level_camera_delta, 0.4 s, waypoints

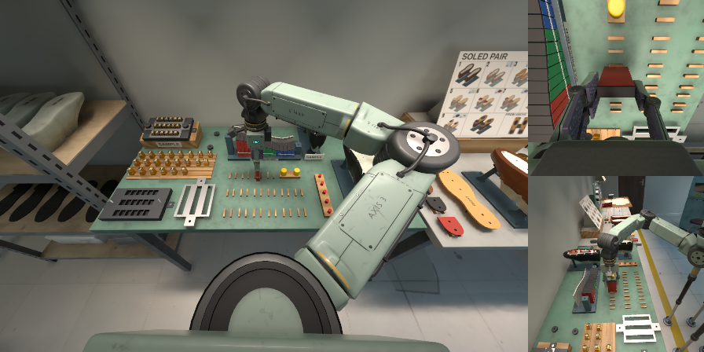R -25 453 448, 0 100 0, 1 0 -100, 50. Base. Head 1 50. Camera 543, 0 77 64, 100 0 0

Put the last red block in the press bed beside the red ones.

R446377566500500500495 B500500500
